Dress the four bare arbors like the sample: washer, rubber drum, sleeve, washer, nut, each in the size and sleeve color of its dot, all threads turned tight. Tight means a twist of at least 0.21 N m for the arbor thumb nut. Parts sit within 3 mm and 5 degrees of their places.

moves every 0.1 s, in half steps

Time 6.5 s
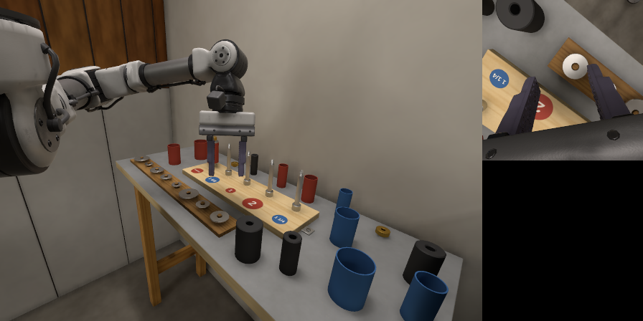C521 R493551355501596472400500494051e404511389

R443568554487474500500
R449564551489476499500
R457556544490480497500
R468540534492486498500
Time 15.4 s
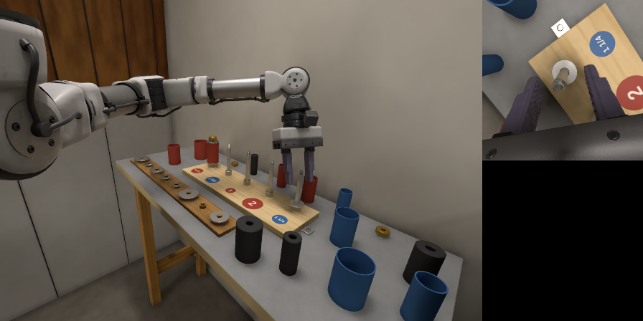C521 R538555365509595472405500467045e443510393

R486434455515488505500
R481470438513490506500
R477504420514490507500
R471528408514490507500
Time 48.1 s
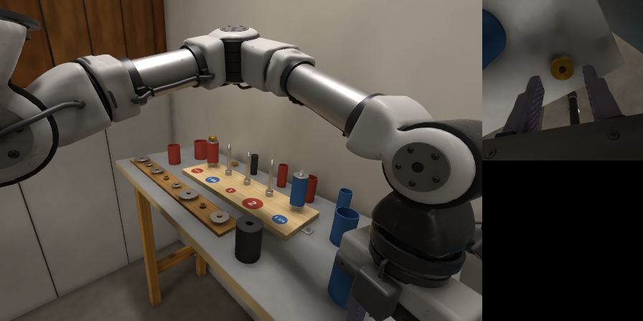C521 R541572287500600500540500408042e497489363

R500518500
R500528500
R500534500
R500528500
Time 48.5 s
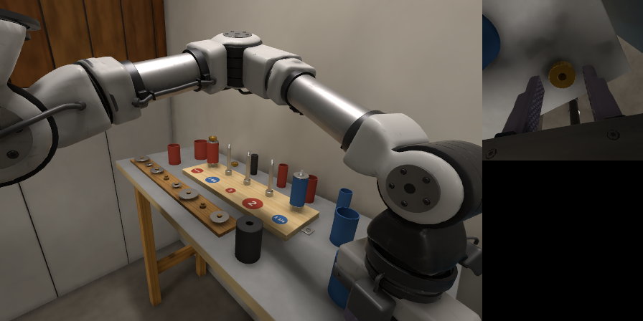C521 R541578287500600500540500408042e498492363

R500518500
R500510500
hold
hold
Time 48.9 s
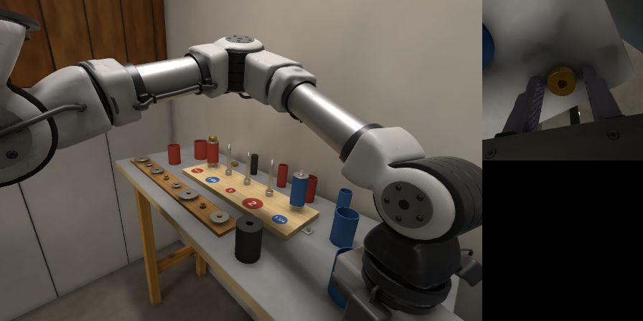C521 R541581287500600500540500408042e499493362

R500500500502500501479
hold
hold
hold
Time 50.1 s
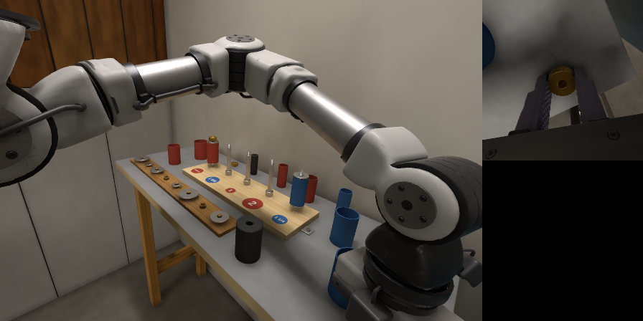C521 R541580287499600501540501408026e499493362

R502486501
R501466503
R500436513500496500500
R498416528500492500500
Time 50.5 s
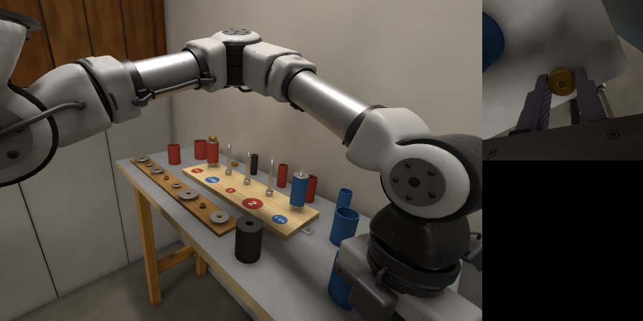C521 R541573288500600501541501409026e497489363

R496412549500492500500e450466536
R497422570500492500500e443500553
R497440589499490502500e436510558
R498458601499490502500e430502553
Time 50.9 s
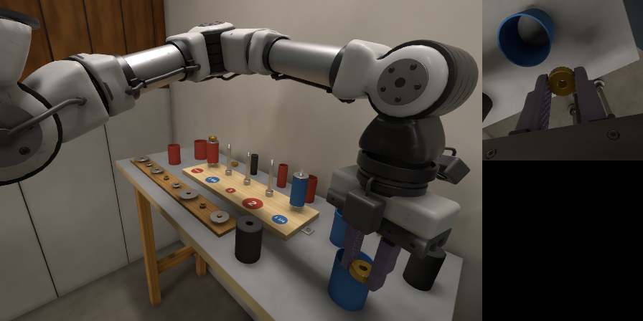C521 R540557302500600500547500412026e484486373

R497470607502492501500
R497476607502492501500
R496478609500490500500
R496478609500490500500
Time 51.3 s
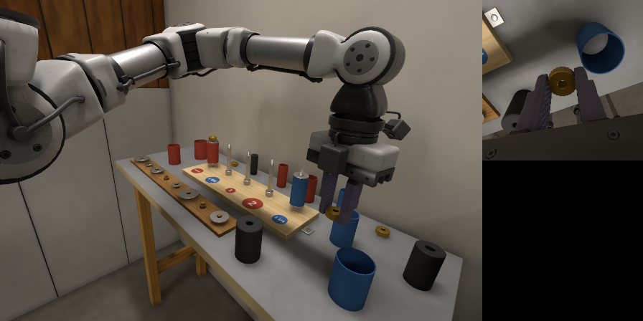C521 R540551325499600500552500415026e469485382

R496476609503492499500
R497476607503492499500
R497478607502492501500
R497478607500492500500
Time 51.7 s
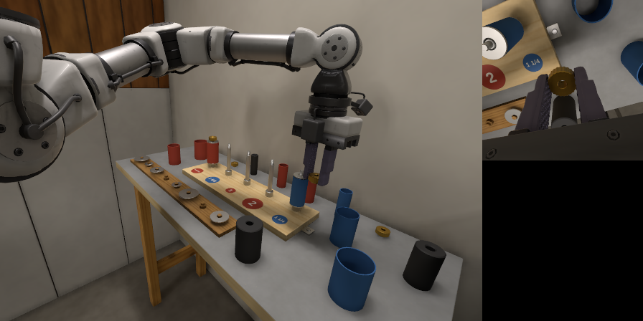C521 R539546348499600501558501418026e456485386

R498484597500492500500
R497492581502492501500
R498506550
R499514524
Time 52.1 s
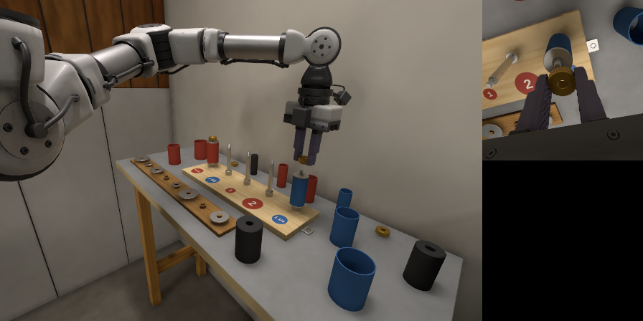C521 R538544365499600501562501421026e451486388

R500512509
hold
hold
hold
R501502498
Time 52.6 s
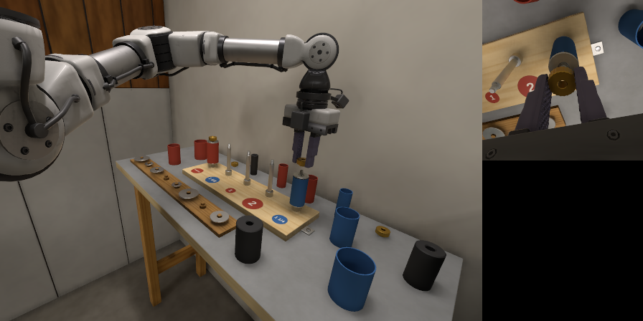C521 R538546366499600501562502421026e450486388

R501506498498500499500
R501510498
R500510500
R500510500
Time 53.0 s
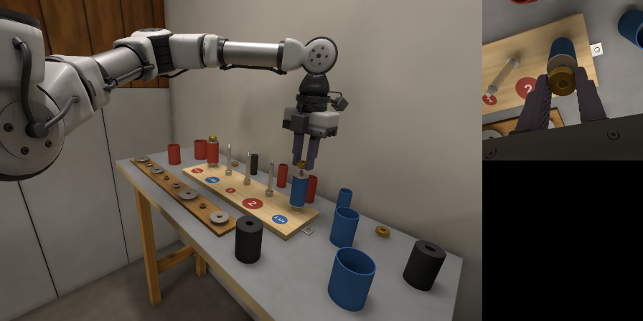C521 R538548366499600500562501421026e450487388

R500508500
R500506500
R500506500
R500508500
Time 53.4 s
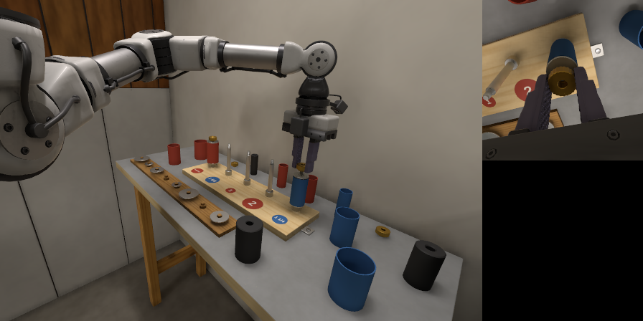C521 R538549366499600500562501421026e450488388

R500508500
R500506500
R500504500
hold
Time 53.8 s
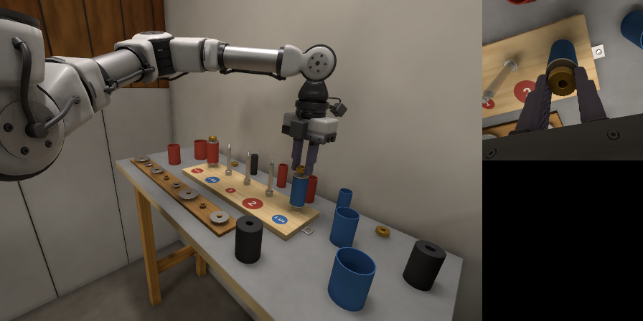C521 R538551366499600500562501421026e450489389

hold
R502500501500542500500
R502500501500586500500
R502500501500606500500e501528507
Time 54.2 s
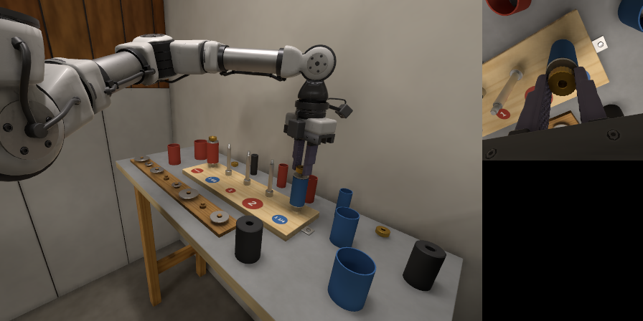C521 R538551366499600500536501407026e451491389

R500500500500608500500
R501500498500608500500
R501500498500608500500
R501500498500608500500
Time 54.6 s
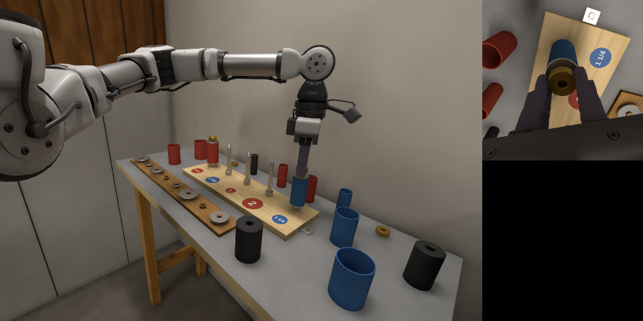C521 R538551366500600500459500409026e451496390

R501500498500608500500
R501500498501608503500
R501500498501608503500
R501500498500608500500
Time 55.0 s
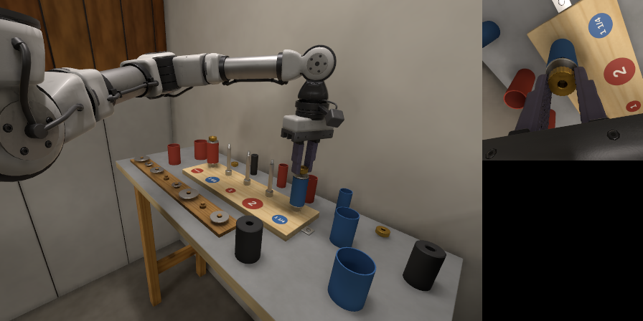C521 R538551366499600501406499466026e452499391

R501500498500608500500
R499500497499606502500
R499500497499606502500
R499500497499608502500e504520502
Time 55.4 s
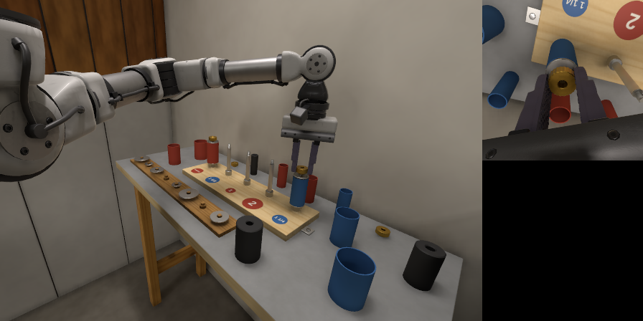C521 R538551366500600501409499542026e452502391

R499500497501608503500
R498500499501608503500
R498500499501608503500
R498500499501608503500
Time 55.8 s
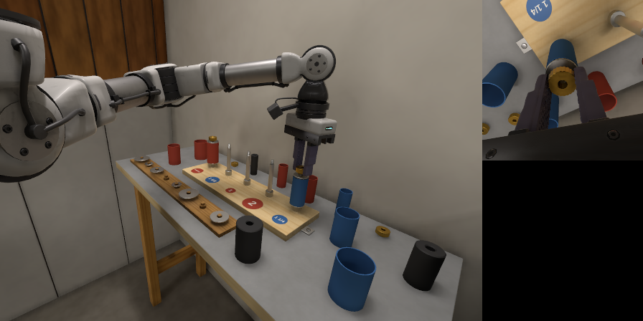C521 R539551366500600501466499594026e452505391

R498502499501600503510
R498502499502564501500
hold
hold
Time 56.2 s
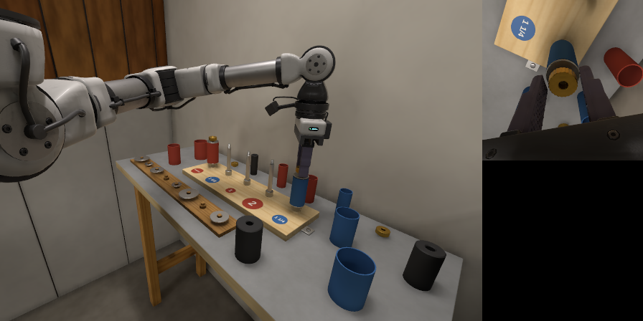C521 R538551366500600501514499599036e452506392

R500500500499492502500
R500500500500456500500
R500500500500418500500
R500498500500398500500e500498500
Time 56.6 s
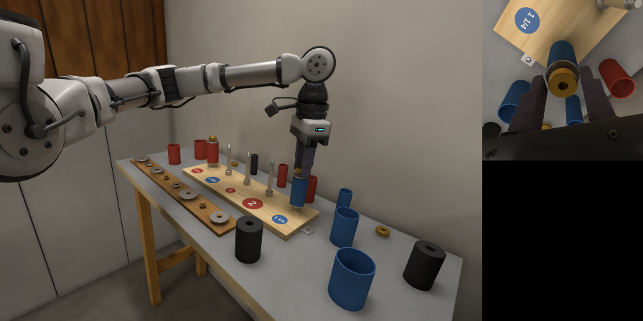C521 R538551366499600501483499599036e452505391

R500498500498394499500
R500500500499392497500
R500500500501392498500
R500500500500394500500
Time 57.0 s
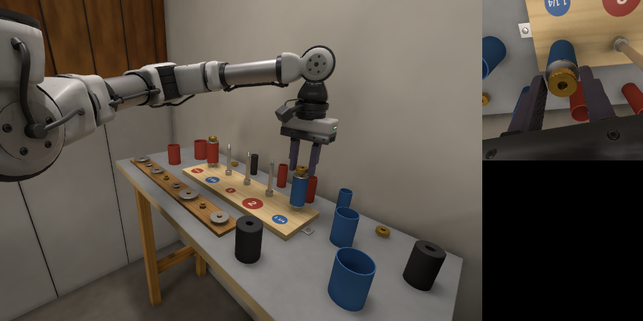C521 R538551366500600501418499557036e452504391

R500500500500394500500
R500500500500394500500
R500500500499394497500
R500500500499392497500
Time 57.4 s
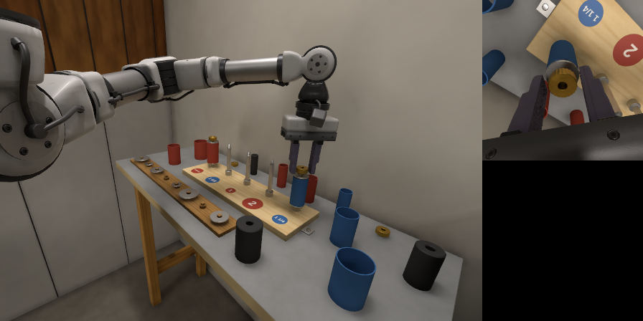C521 R538551366499600501401500483036e452501391

R500500500500392500500
R500500500500394500500
R500500500498394499500
R500500500499394497500
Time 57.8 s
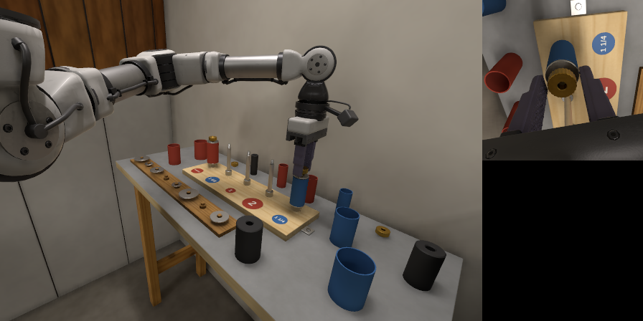C521 R538551366499600500442500418036e451497390

R500500500501394498500
R500500500500392500500
R500498500500392500500
R500500500500394500500e499486497
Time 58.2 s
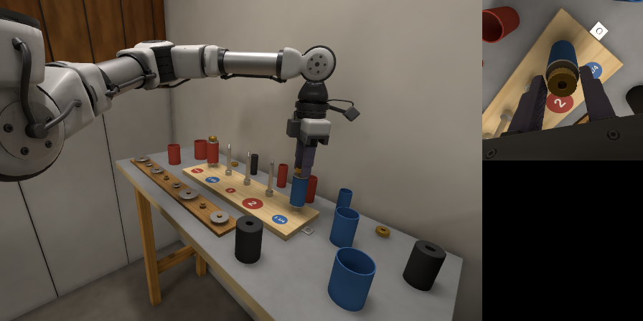C521 R538551366499600501517501402036e451492390

R500500500501394498500
R501500498499394497500
R500500500498394499500
R500500500500394500500
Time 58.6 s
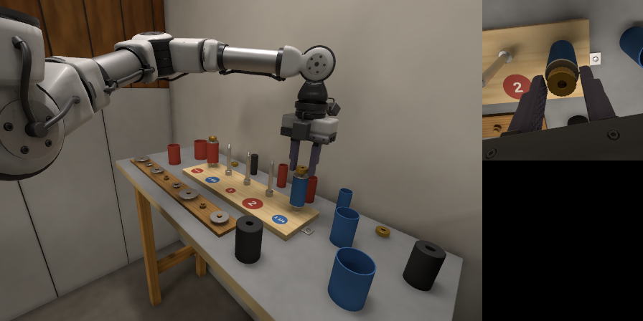C521 R538551366500600500582500442036e450488389

R500500500500394500500
R500500500501394498500e499480493
R500500500500392500500e499506502
R500500500500392500500
